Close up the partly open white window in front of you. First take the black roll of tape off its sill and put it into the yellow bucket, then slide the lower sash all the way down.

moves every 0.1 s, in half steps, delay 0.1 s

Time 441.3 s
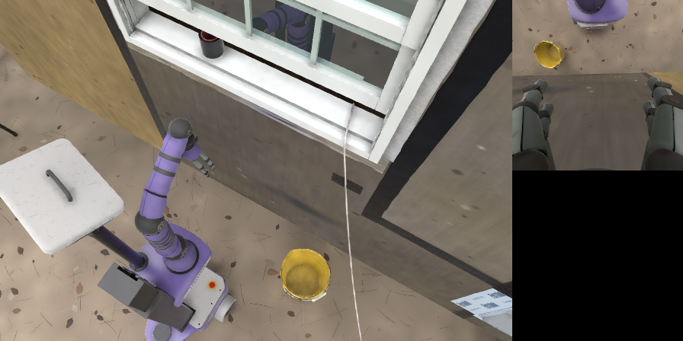C565 R425858425500600500414500551126t518426647i518574647m482574647r482426647e395839360

hold
R500494500
R500482500e500484500
R500468500e500466498
R500456498e500458500
R500450500e502460504
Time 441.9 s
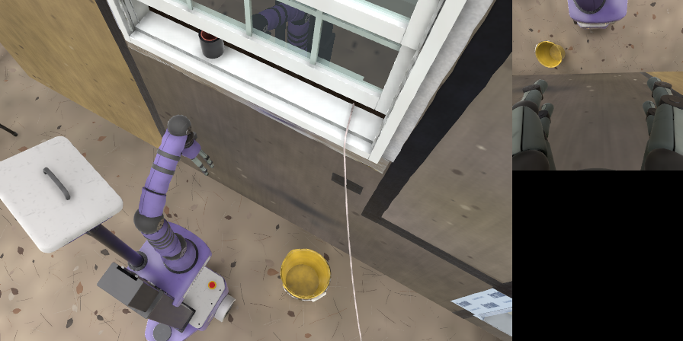C565 R425853425500600500414500551126t518426647i518574647m482574647r482426647e395835361

R500452500e502460504
R500456500e500458500
R500458500e500458500
R500460500e500458500
R500460500e500460500
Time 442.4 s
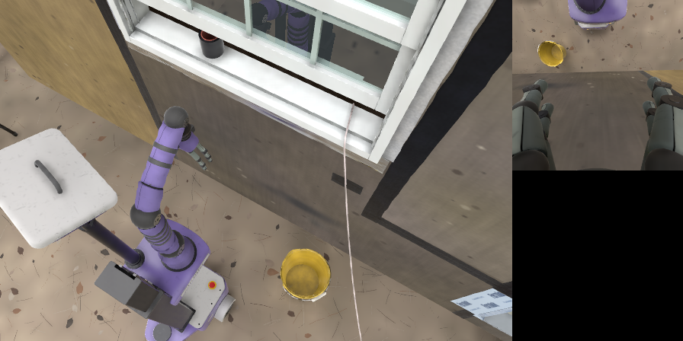C565 R425840425500600500414500551126t518426647i518574647m482574647r482426647e396823361

R500466498e498460496
R500480500e495468492
hold
hold
hold
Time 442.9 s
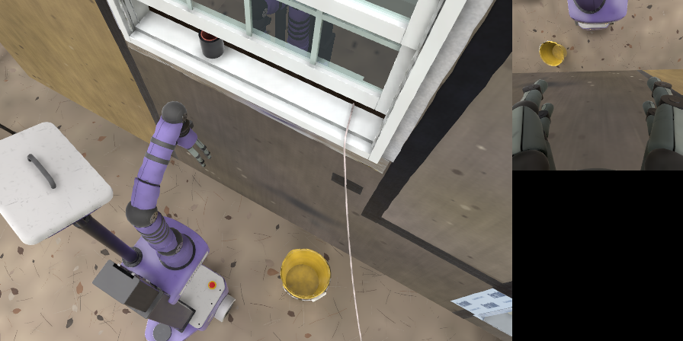C565 R425834425500600500414500551126t518426647i518574647m482574647r482426647e395815360

hold
hold
R498496498506512504500t500505500i500495500m500495500r500505500
R498492498513526507500t500511500i500489500m500489500r500511500
R496486496517534511500t500506501i500493502m500493502r500507502
R496484498519538513500t500516503i500476504m500476504r500524504
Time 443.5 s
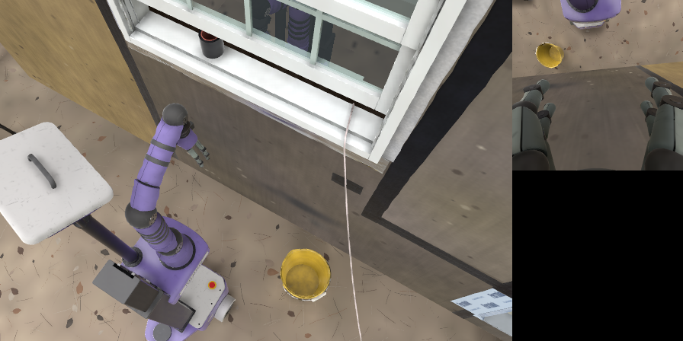C565 R425834425498600505419495559121t518431647i518568647m482568647r482432647e394815359

R496482496519540515500t500500499i500499499m500499499r500501499
R496480496521540517500
R496478498519540517500t500496498i500507497m500507497r500493497
R498476500519540517500t500507501i500489501m500489501r500511501
R500474502519540517500t500525502i500464500m500464500r500536500
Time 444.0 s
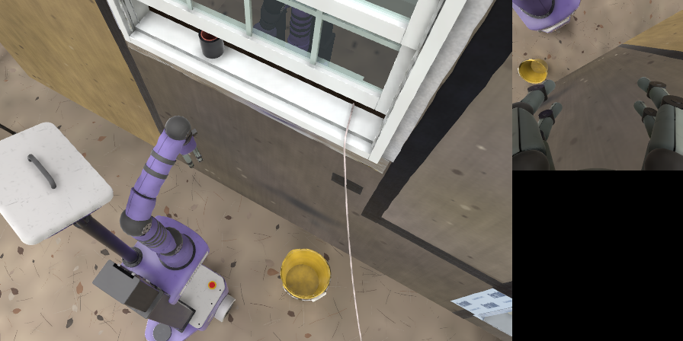C565 R423828425489596525449473581110t518436647i518562647m482562647r482438647e391815353

R500472500519538519500t500500499i500502499m500502499r500498499
R502470502519538521500t500493498
R502468504519538521500t500486498
R504466506519538521500
R506464506520536523500
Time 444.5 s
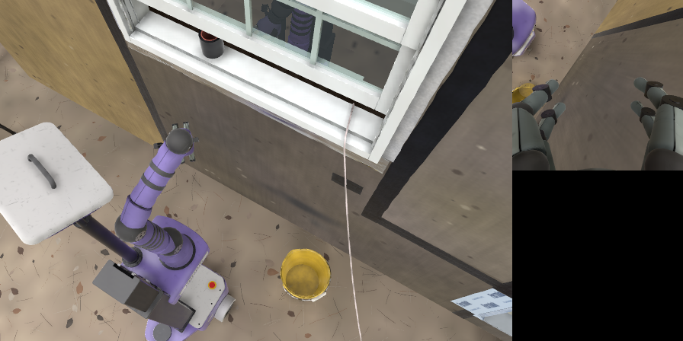C565 R423820426486587547488451586103t518439647i518559647m482559647r482441647e387816348

R509462507520536525500
R511460507520536525500
R511458507520536525500
R513458507520534525500
R515456509520532527500
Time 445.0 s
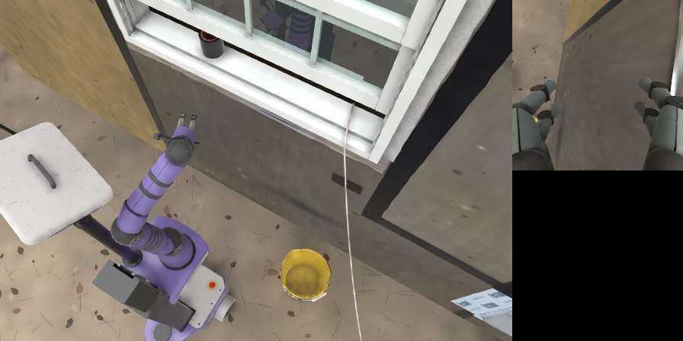C565 R426809429488573567529438573108t518438647i518562646m482562646r482438646e384817346

R517454509522532529500
R517452509522532529500
R516450507522530529500
R519450509524528528500
R521448513524528530500
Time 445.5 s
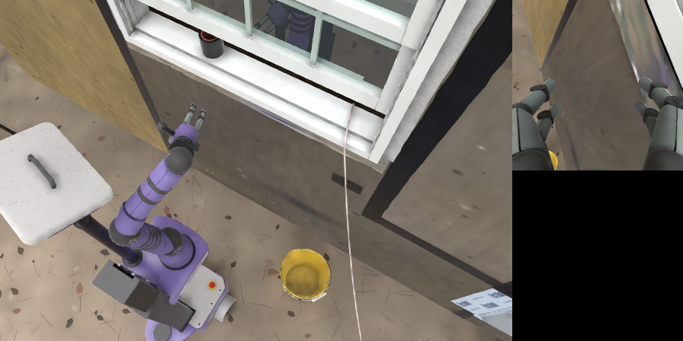C565 R430796432494556583565439546108t518438647i518562646m482562646r482438646e383817346

R521446517524526530500
R521446521524526532500
R524446524526524532500
R524444528526522532500
R524442532528522532500
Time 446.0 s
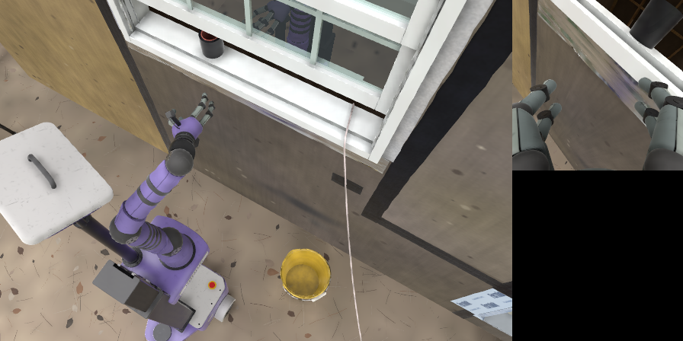C565 R437780437503534594588455514108t518438647i518562646m482562646r482438646e383817348

R522442537528520532500
R523442539530518534500
R525442542530516534500
R521446543528514530500
R517454543524510524500
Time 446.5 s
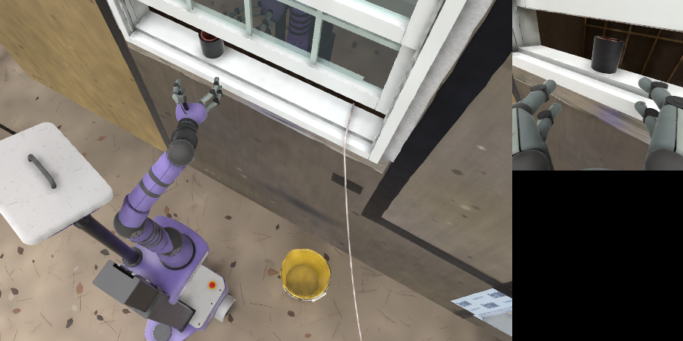C565 R444764447513511599598486488108t518438647i518562646m482562646r482438646e386816352

R513472545515506515500
R511488545508502505500
R506496528
hold
R500498498500500500500
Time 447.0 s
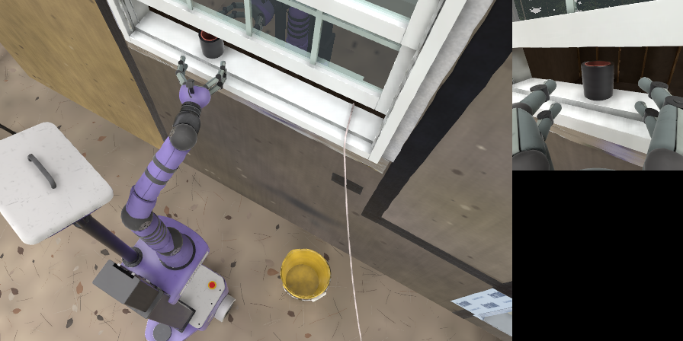C565 R448757458517500598598500483108t518438647i518562646m482562646r482438646e391815358

hold
R500500500
R500500502t500505500i500497500m500497500r500503500
R501502518t500507500i500495500m500495500r500505500
R507504538500502500500i500494500m500494500r500505500
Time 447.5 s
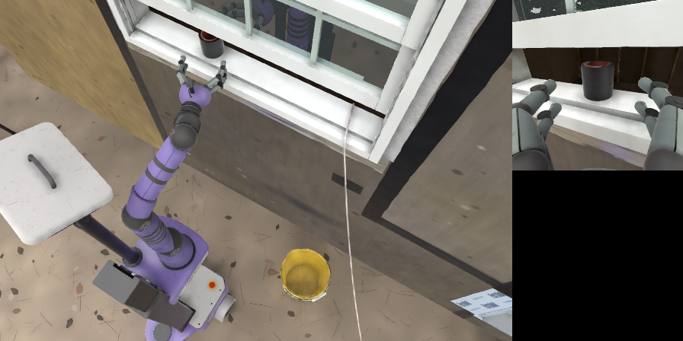C565 R448757458517500598598500483107t518439647i518561646m482561646r482439646e392815358

R510506553t500503500i500494500m500494500r500506500
R510506559i500495500m500495500r500505500
R510504561
R510504561t500502500
R510502555t500501501i500495501m500495501r500506501
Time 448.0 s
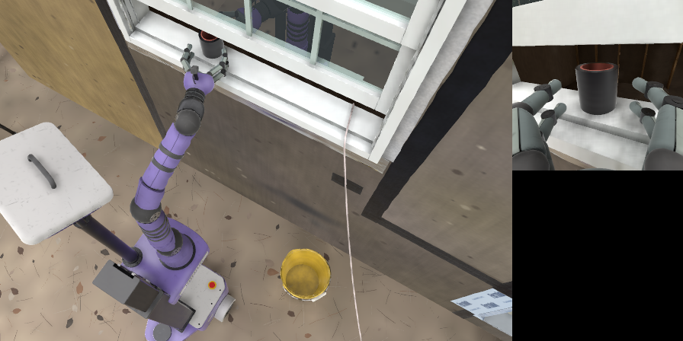C565 R450758472518500598598500482093t518445647i518554646m482554646r482446646e399815365

R507500546t500510500i500482500m500482500r500518500
R506500536t500501500i500498500m500498500r500502500
R504500526i500504500m500504500r500495500
R503500514i500511500m500511500r500490500
R500498504i500506500m500506500
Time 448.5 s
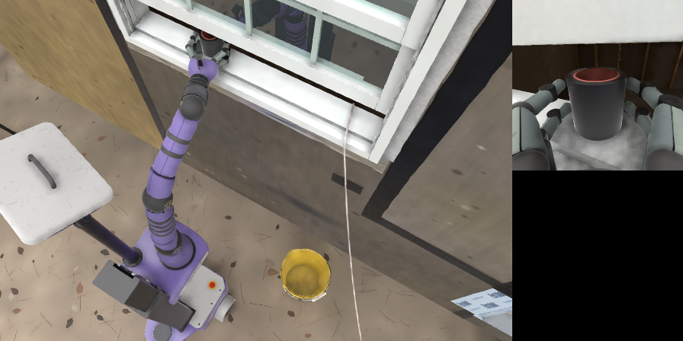C565 R452759484518500598598500482082t518449647i518547647m482547647r482453647e406816374

hold
hold
R500500500500502500500t500506500i500498500m500498500r500502500
Rt500507500i500496500m500496500r500504500
Rt500505500
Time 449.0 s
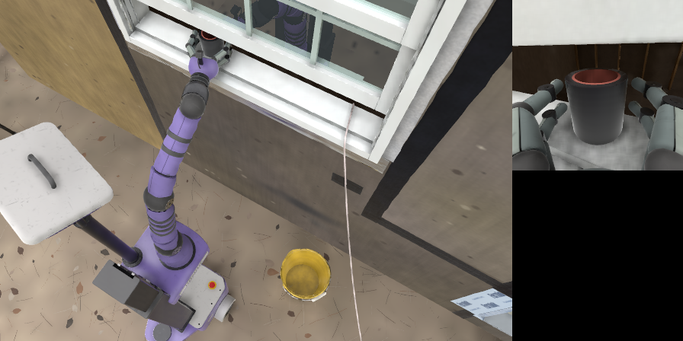C565 R453759485519500598598500481089t518448647i518553647m482553647r482447647e407816374

Ri500496500m500496500r500504500
Ri500496500m500496500r500504500
Ri500496500m500496500r500504500
Rt500502500i500496500m500496500r500505500
Ri500495500m500495500r500505500
Rt500503500r500505500
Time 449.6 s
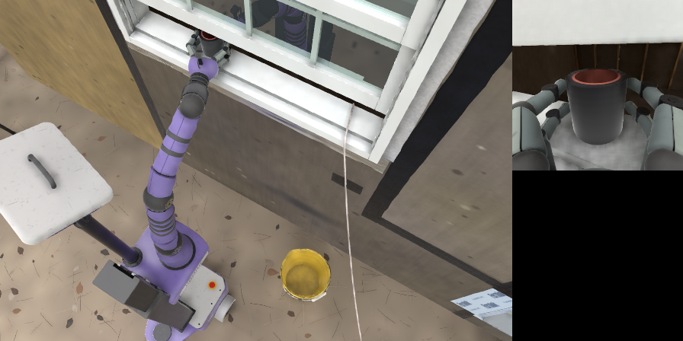C565 R453758485519500598598500481077t518453647i518546647m482546647r482454647e407816374

Rt500503500i500495500m500495500r500505500
Rt500503500i500495500m500495500r500500499
Rt500504500i500500499m500500499
Ri500495500m500495500r500506500
Rt500510499i500485498m500485498r500517499
Rt500517498i500474496m500474496r500527497
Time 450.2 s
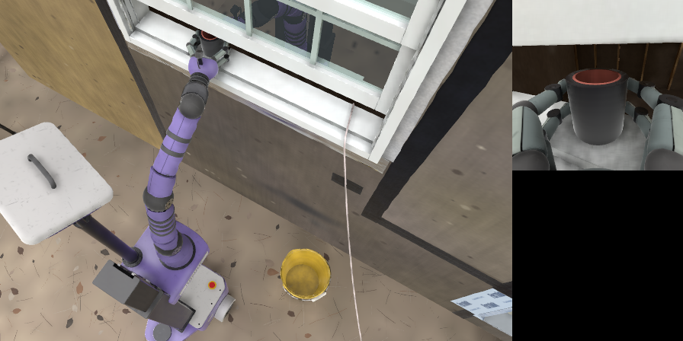C565 R453758485519500598598500481070t518457647i518542647m482542647r482457646e407816374

Rt500518497i500473495m500473495r500528495
Rt500518497
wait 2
R498490494
R495484484
R488484465
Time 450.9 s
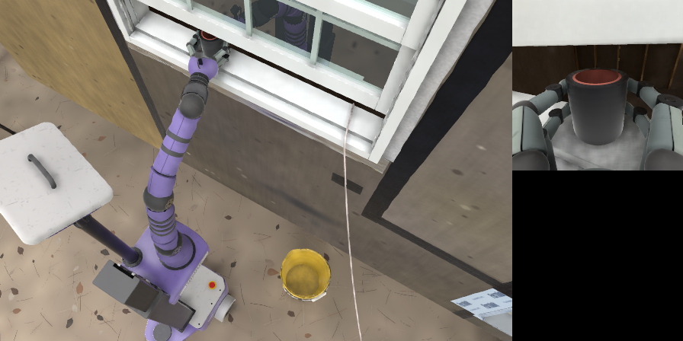C565 R452758484519500598598500481067t518458647i518541647m482541647r482458647e407816374

R480490443
R473494422498500500500
R470498408494500500500
R465498394488500499500
R462500384484500499500
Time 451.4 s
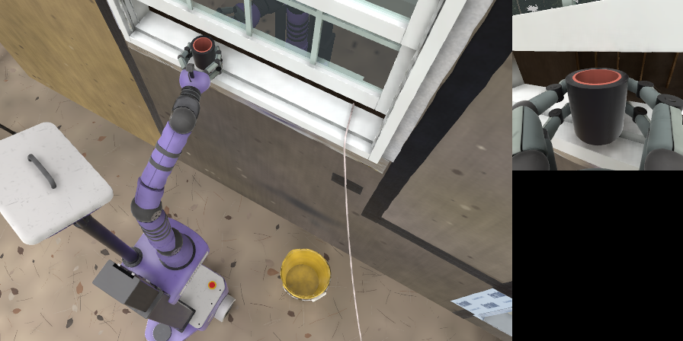C565 R447756468519502598598500481067t518458647i518541647m482541647r482458647e397815363

R466508380480498499500
R476522385478498499500e462504470
R504552404476500500500
R527584426474500498500
R546602445470498498500
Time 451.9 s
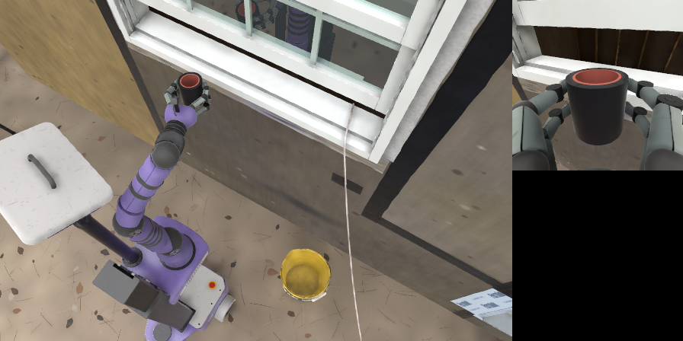C565 R440762437519519596598496482067t518458647i518541647m482541647r482458647e384816352

R555606458470500498500
R558608468470500500500
R556608470468500500500
R558606470466500498500
R558606470466500498500
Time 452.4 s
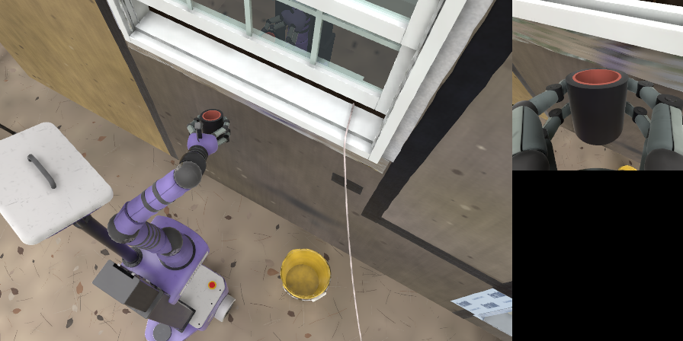C565 R452789426518542589598491485067t518458647i518541647m482541647r482458647e382817348

R558608470466500498500
R556608470466500498500
R556606470466500498500
R556606470466500498500
R556606470468500498500
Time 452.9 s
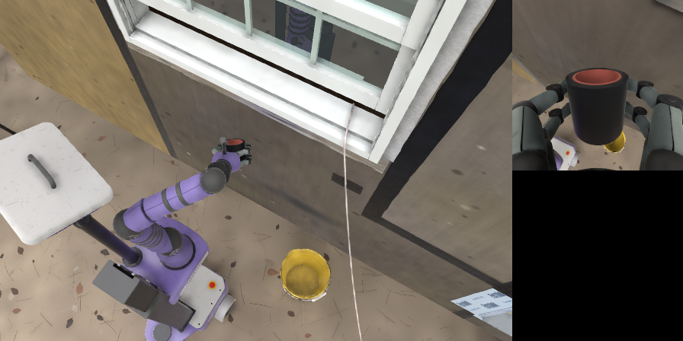C565 R469823416518569570598485490067t518458647i518541647m482541647r482458647e386816351

R556606470468500498500
R556606470468500498500
R556608472468500498500
R556608470468500498500
R556608470470500498500
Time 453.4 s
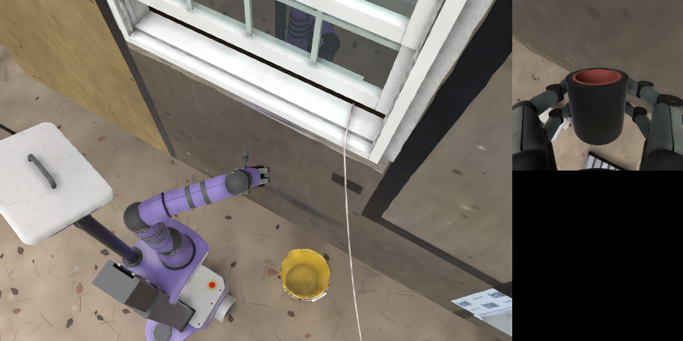C565 R485853407519587546598481496067t518458647i518541647m482541647r482458647e394815357

R556606470472500498500
R556606470472500498500
R556608472474500498500
R556608472476498498500
R556608470478500497500
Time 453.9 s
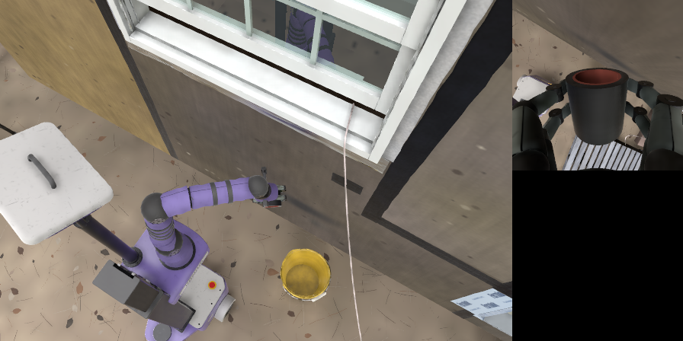C565 R501884398519596521598480502067t518458647i518541647m482541647r482458647e408816365

R556608470480500497500
R556608468482500497500
R556608468486500499500
R556610468490500499500e580534523
R556608468
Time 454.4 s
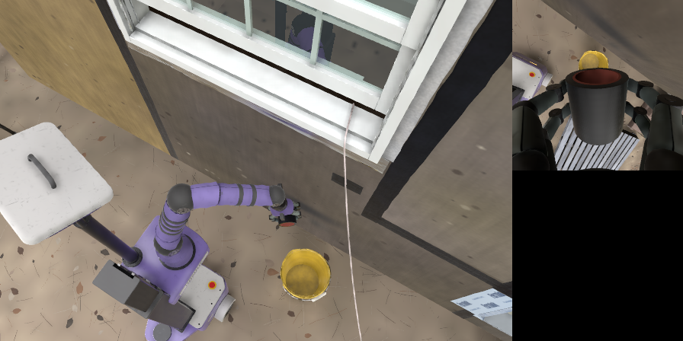C565 R516914389520598504598480506067t518458647i518541647m482541647r482458647e427821375

R556606468
R556608470
R556610468
R558608468
R556606470
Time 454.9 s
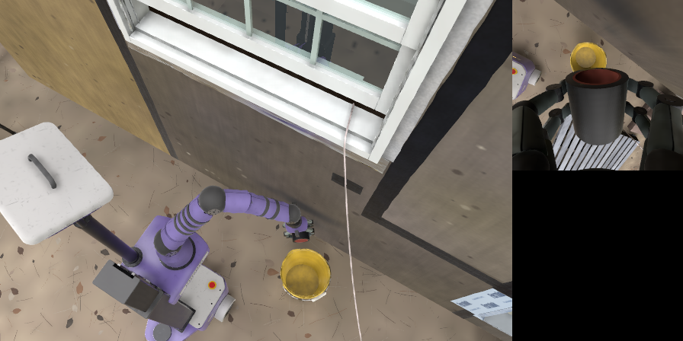C565 R532945379520598501598480507067t518458647i518541647m482541647r482458647e451835377

R556604470
R552596472
R544586475
R537570480
R529552484
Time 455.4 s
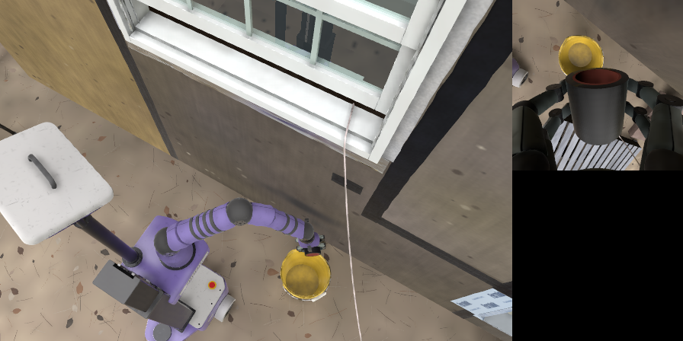C565 R546973371520598502598480506067t518458647i518541647m482541647r482458647e472856373

R515528491
hold
hold
hold
R500498500
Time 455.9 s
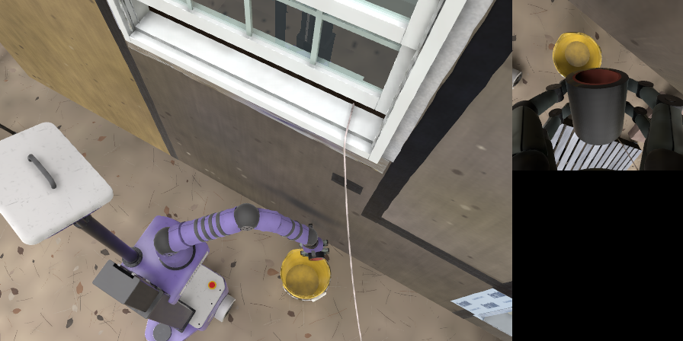C565 R550981369521598502598479506067t518458647i518541647m482541647r482458647e476862371

hold
R500500500
R500506500e500506502
R500512500e500514502
R498520500e498520500
R500526500e498528500
R500532500e498534500
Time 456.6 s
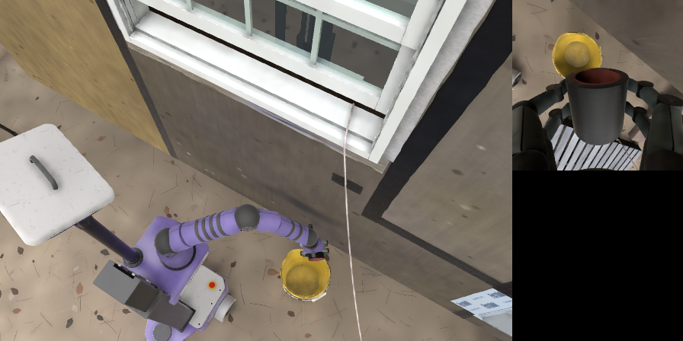C565 R550984369521598502598479506067t518458647i518541647m482541647r482458647e476865371

R500538500e500540500
R500544500e502544500
R500550500e504546500
R500544500e502542500
R500540500e500540500
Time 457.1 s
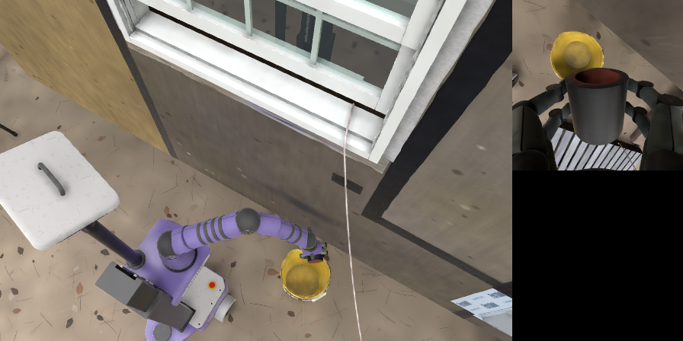C565 R550996369521598502598479506067t518458647i518541647m482541647r482458647e477877371

R500538500e498540500
R498542500e500542500
R498538500e498538500
R500538500e500540500
R500540500e500542500
